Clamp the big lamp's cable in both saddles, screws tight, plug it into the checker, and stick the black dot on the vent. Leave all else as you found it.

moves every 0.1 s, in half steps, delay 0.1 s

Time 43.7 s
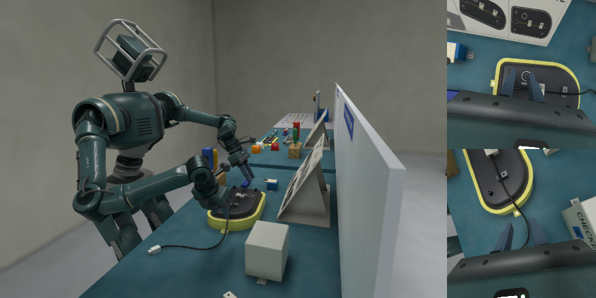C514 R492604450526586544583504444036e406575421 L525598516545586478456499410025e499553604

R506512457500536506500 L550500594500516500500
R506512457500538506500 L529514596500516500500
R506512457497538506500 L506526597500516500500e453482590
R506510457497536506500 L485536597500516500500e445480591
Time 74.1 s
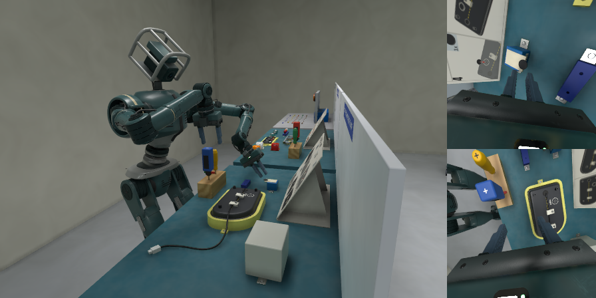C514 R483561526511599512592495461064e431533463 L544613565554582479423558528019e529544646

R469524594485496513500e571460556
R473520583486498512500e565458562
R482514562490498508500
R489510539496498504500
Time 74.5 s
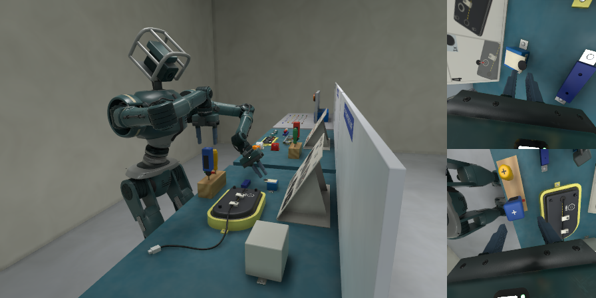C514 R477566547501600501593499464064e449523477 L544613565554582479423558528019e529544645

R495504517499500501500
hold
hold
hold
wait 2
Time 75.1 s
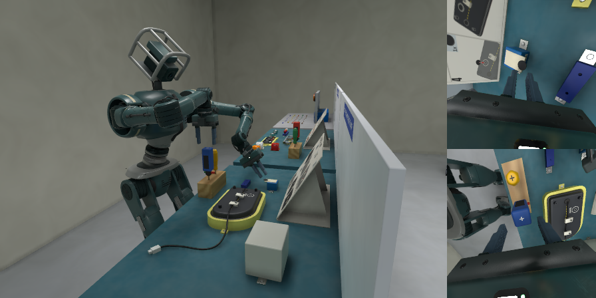C514 R476567549500600500593500464064e450523479 L544613565554582479423558528019e529544646

hold
R501510501
R503520503
R503532503
R503540503500498500500
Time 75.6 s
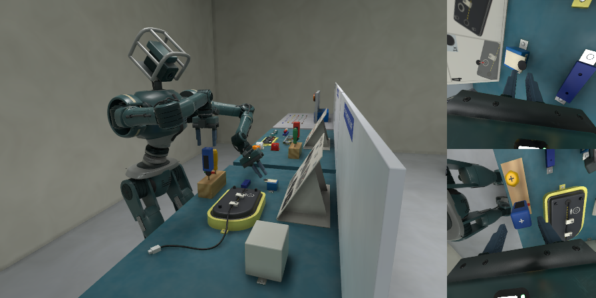C514 R477569549500600500593500463064e450524479 L544613565554582479423558528019e529544646

R500550503
R500554503
R500556500
R500554500
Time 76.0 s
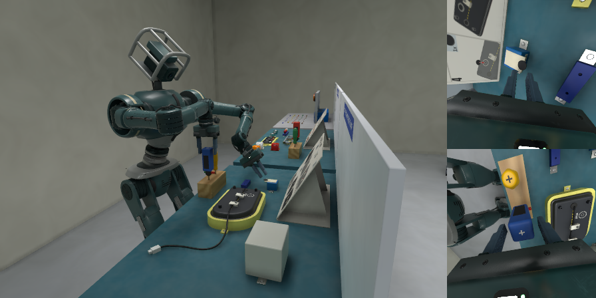C514 R477582550500600500593500464064e451531479 L544613565554582479423558528019e529544646

R499542499
R500528500
R500514500
hold
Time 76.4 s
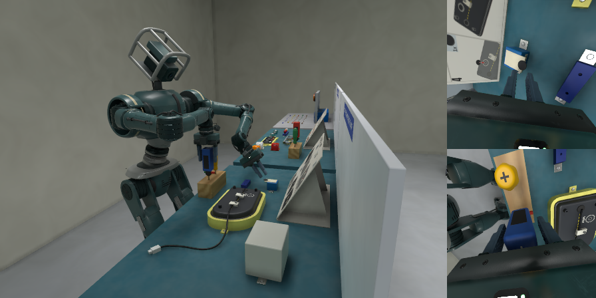C514 R477588549500600500593500464064e451535479 L544613565554582479423558528019e529544646

hold
R500500500500500500460
R500500500500500500460
R500500500500500500460
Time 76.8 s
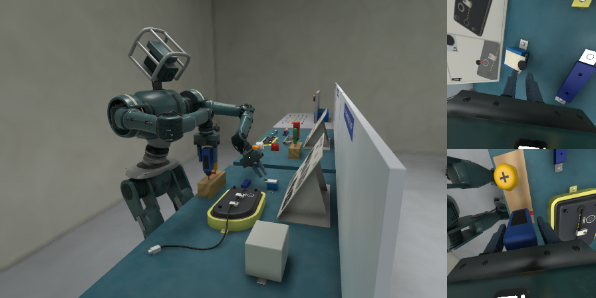C514 R477588549500600500593500464054e451535479 L544613565554582479423558528019e529544646

R500498500500500500460
R500498500500500500460
R500498500500500500490
R500500500500500500490
R500500500500500500490
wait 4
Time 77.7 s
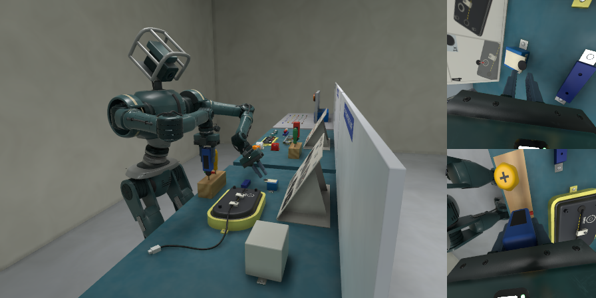C514 R477588549500600500593500464042e451535479 L544613565554582479423558528019e529544646

R500488500
R500474500
R501450499
R501432499
R501422501
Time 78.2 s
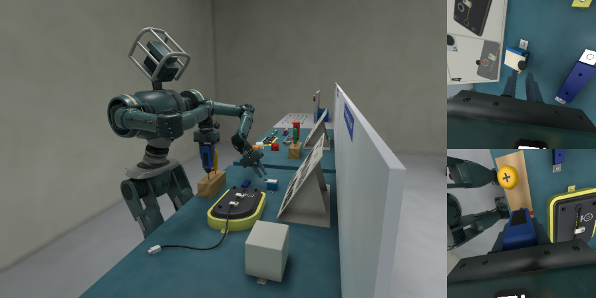C514 R477583549500600500593500464042e451532479 L544613565554582479423558528019e529544646

R503422497
R509432481500506500500
R516446461500514500500
R527470438500522500500
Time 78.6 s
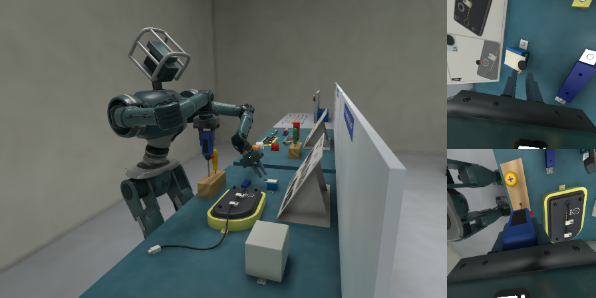C514 R478566547500600500592500462042e449523477 L544613565554582479423558528019e529544646

R536490419499528499500
R539500409500532500500
R541502405500532500500
R541502405500534500500
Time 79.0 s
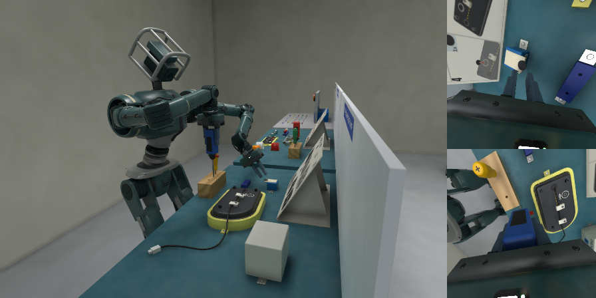C514 R485564530500600501582500443042e440524469 L544613565554582479423558528019e529544646

R539502406497534500500
R541500405497532500500
R541500405499532499500
R541500405500534500500
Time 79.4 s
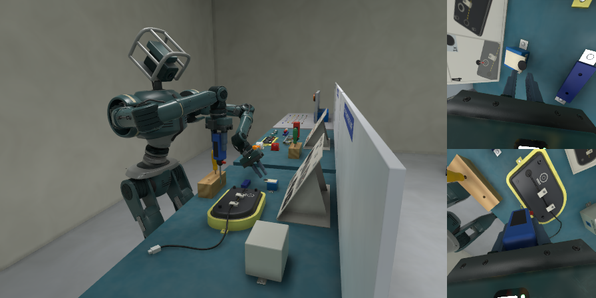C514 R493565512500600500569500427042e435524466 L544613565554582479423558528019e529544646

R541500407500532500500
R538500413499530499500
R533500425499526499500
R523500445499520499500
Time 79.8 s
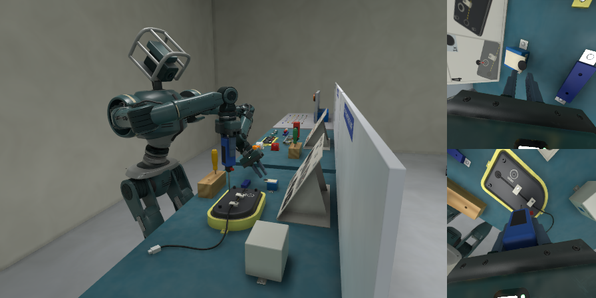C514 R502565490500600500547500412042e433525464 L544613565554582479423558528019e529544646

R514498467499512499500
R508498485
R503496497500502500500
hold
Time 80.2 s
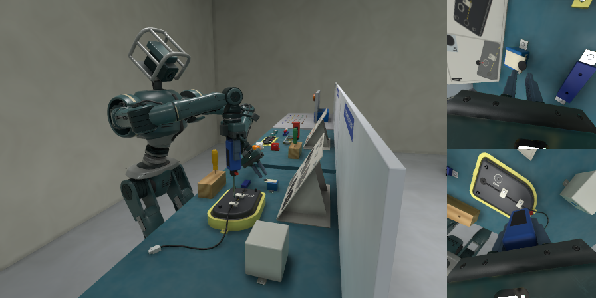C514 R504566483500600500540500409042e433525464 L544613565554582479423558528019e529544646

hold
hold
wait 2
R503506503
R506516505
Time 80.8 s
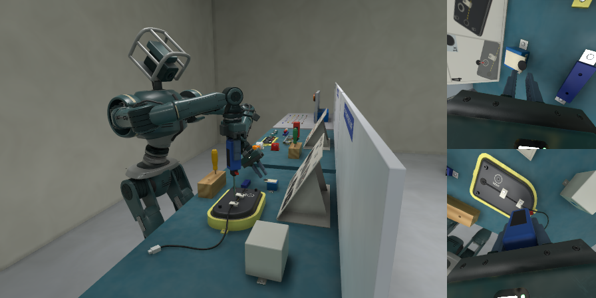C514 R504566483500600500540500408042e433525464 L544613565554582479423558528019e529544646

R506520505
R503516503
R501514501
R499512501
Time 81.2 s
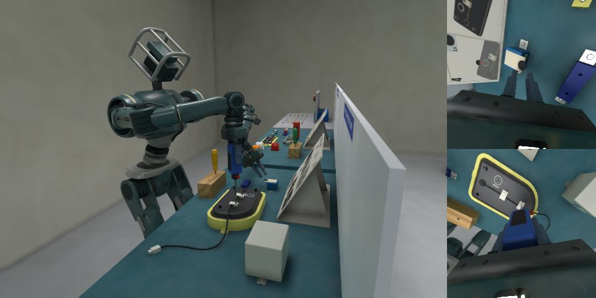C514 R505570484500600500540500408042e434526465 L544613565554582479423558528019e529544646

R499510501
R500510500
R500512500
hold
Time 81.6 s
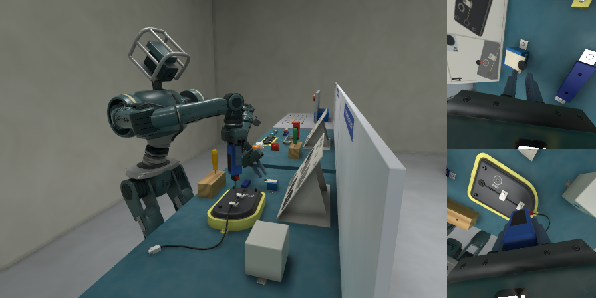C514 R505571484500600499540499408042e434527465 L544613565554582479423558528019e529544646

hold
hold
R500512500
hold
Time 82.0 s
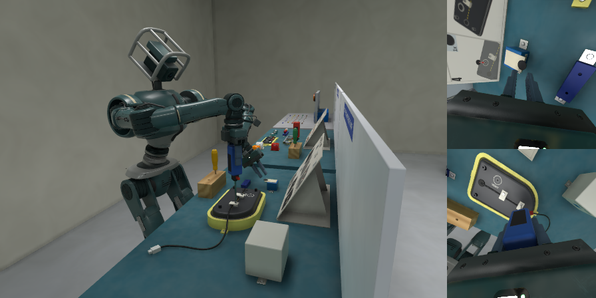C514 R505571484500600499540499408042e434527465 L544613565554582479423558528019e529544646

R500512500
hold
R500512500
hold
